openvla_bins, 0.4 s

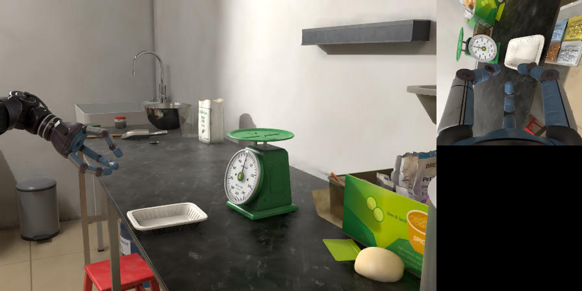R -248 40 1016, 87 50 0, -48 85 23, 35, tips 0 -26 146, 22 13 147, -22 13 147. Camera 397, 0 -98 -21

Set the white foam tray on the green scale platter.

128 158 134 128 128 127 63 128 128 128 128 128 128 128 128 128
